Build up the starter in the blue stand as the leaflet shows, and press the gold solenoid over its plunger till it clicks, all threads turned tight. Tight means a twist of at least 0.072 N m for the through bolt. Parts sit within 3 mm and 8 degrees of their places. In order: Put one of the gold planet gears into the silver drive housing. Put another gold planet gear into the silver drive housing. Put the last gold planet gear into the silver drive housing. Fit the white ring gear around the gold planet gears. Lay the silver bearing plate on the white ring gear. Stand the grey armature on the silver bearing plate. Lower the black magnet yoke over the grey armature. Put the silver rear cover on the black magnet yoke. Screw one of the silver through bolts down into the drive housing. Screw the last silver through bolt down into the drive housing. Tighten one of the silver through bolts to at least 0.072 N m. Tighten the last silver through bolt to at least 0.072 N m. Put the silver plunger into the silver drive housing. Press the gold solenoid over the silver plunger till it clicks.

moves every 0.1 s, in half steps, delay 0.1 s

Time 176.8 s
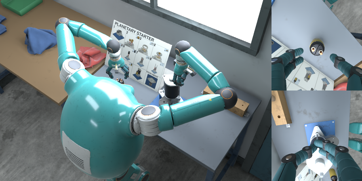C551 R534804511501600501425501434000t500493644i512502644m488511647e574760448 L450834550500600500400500497062t500540646i512461647m488461647e382763582

R493500500500618500500
R492500503500618500500
R492500503501620502500
R492500506501620502500e498484501
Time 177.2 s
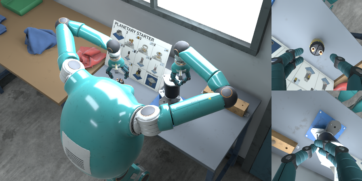C551 R533804510501600500401501516000t500492644i512502644m488511647e573758448 L449834550500600500400500497062t500540646i512461647m488461647e382763582

R493500508500620500500e497482502
R496500508500620500500e496484505
R497500510500620500500e497484502
R500502510500620500500t500509496m500491496
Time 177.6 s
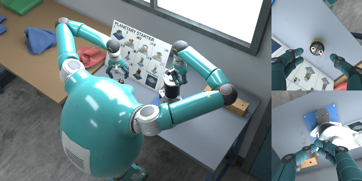C551 R532804511500600500450500587000t500492644i512502644m488509646e573754448 L449834550500600500400500497062t500540646i512461647m488461647e382763582

R500502510500620500500
R503502510500620500500t500507498i500500499m500493498
R504502509500620500500t500504499i500502501m500496499
R504502509502620499500
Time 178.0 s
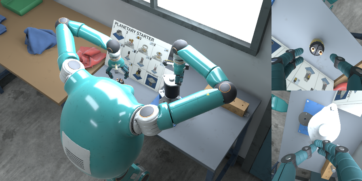C551 R532804512500600500535500594000t500491645i512502644m488509646e572752449 L449834550500600500400500497062t500540646i512461647m488461647e382763582

R506502508502620499500e496484498
R506502505500620500500e496482495
R508502504500618500500e498484494
R508504504500620500500e499488496
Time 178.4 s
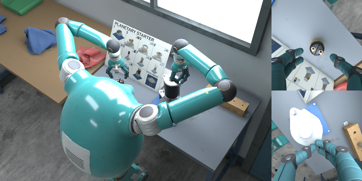C551 R533804513500600500595500532000t500491645i512504645m488510647e571749449 L449834550500600500400500497062t500540646i512461647m488461647e382763582

R508502501500620500500t500506497m500495498e498488494
R507502500500620500500t500507497i500499499m500494497
R504502499500598500500
R503502500500550500500t500507497i500498499m500492497
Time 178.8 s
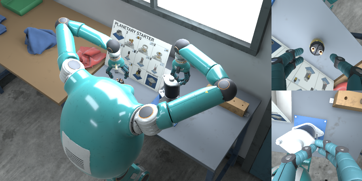C551 R534804513500600501585500448000t500492645i512503645m488510647e571746448 L449834550500600500400500497062t500540646i512461647m488461647e382763582

hold
Rt500508497i500497499m500490497
hold
Rt500504498i500499499m500494498
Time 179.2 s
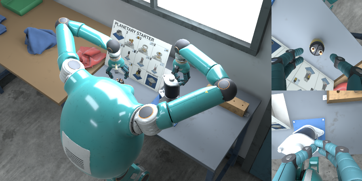C551 R534804513500600501578501437000t500493644i512503644m488511647e571745448 L449834550500600500400500497062t500540646i512461647m488461647e382763582

Rt500500499i500501500m500499500
R503500500500500500500t500498500i500502500m500501500
Rt500497500i500503500m500503499
Rt500496500i500504500m500504499
Rt500495500i500507501m500505499
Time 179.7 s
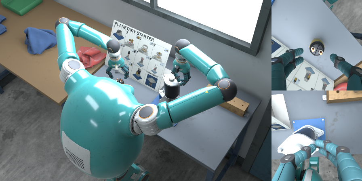C551 R534804513500600501578501437002t500490645i512505644m488513647e571745447 L449834551500600500400500497062t500540646i512461647m488461647e382763582

Rt500495501i500508502m500503500
Ri500507502m500501500
R498500501500478500500m500499500
R496500501500432500500i500503501
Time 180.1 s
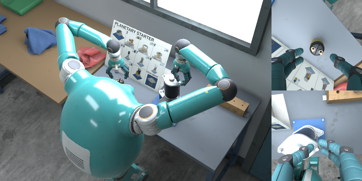C551 R534804513500600501579501438012t500485645i512512646m488516646e571745447 L450834551500600500400500497062t500540646i512461647m488461647e382763582

R494502502502394499500e502508506
R494502502502382499500
R494500499500382500500
R493498498500380500500
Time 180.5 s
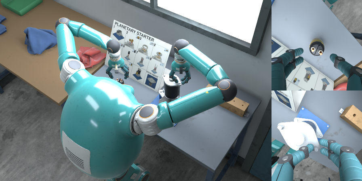C551 R533804513500600501600500509013t500485645i512514647m488515646e571747449 L449834551500600500400500497062t500540646i512461647m488461647e382763582

R495500496500380500500
R496502498500380500500e501510502
R498500497500380500500
R498500494500380500500
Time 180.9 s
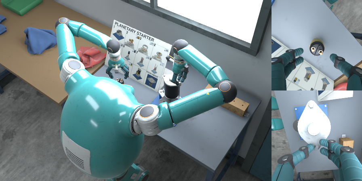C551 R532804513500600501556499583013t500485645i512514647m488515646e572751449 L450834551500600500400500497062t500540646i512461647m488461647e382763582

R498502494500382500500
R501500494500382500500e503510498
R501500494500380500500
R501500494500380500500
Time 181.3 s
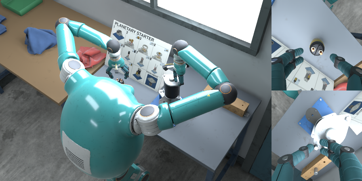C551 R532804511500600501471499596013t500485645i512514647m488515646e573753449 L450834551500600500400500497062t500540646i512461647m488461647e382763582

R504500495500380500500
R505500496502380499500e502510496
R506502498500380500500
R506500498500380500500
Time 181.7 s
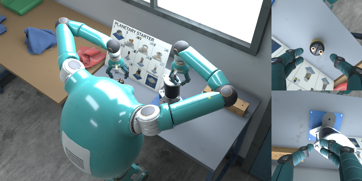C551 R533804511500600501407500538013t500485645i512514647m488515646e573756448 L450834551500600500400500497062t500540646i512461647m488461647e382763582

R506502501500380500500
R506500501502382499500e501508502
R507500502500382500500t500505500i500495500m500496500
R505500504500380500500
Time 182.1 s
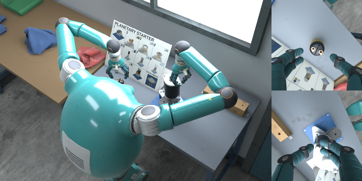C551 R534804511500600501412501453013t500485645i512514647m488515646e574759448 L450834551500600500400500497062t500540646i512461647m488461647e382763582

R504500505500380500500t500505500i500495500m500496500
R502500506502380499500t500505500i500495500m500501500e499508506
R502502506502380499500t500505500i500495500m500501500
R499502506500380500500t500505500i500495500
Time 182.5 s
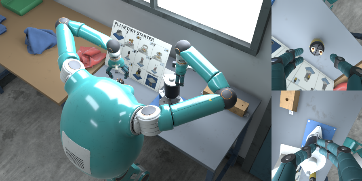C551 R535804512500600501481501402003t500491646i512508647m488513647e574762449 L449834551500600500400500497062t500540646i512461647m488461647e382763582

R500502503500404500500t500502499i500498499m500495499
R498500501500450500500t500505496i500497497m500491497
R499500498500506500500t500508495i500495497m500489496
R500500497500566500500t500505497i500498499m500493498e500488493
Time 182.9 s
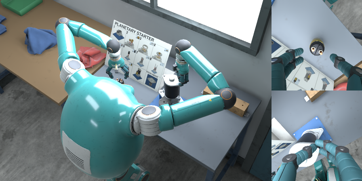C551 R535804512500600501534501406000t500492645i512504645m488513647e574764451 L450834551500600500400500497062t500540646i512461647m488461647e382763582

R501500494500604500500t500505498
R498500494500618500500t500503499
R496502495500620500500t500504498m500493497
R496502495498620501500t500506498i500498499m500492497
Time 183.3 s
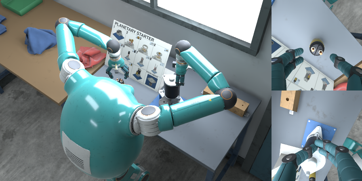C551 R535804511500600501461501408000t500493644i512503645m488512647e574762449 L449834550500600500400500497062t500540646i512461647m488461647e382763582

R495502496498620501500t500507497i500497499m500491497e499484496
R493502498500620500500t500505498i500498499m500493497
R493502500500620500500t500502499i500501500m500495498
R491502501500620500500
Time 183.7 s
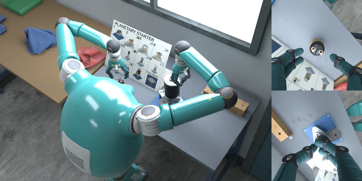C551 R534804510500600501404501472000t500493644i512503645m488511646e574759448 L450834550500600500400500497062t500540646i512461647m488461647e382763582

R492502503500620500500e498484501
R494502505500618500500e497482502
R495502506501620502500m500496499e497486502
R494502509501620502500e498488504
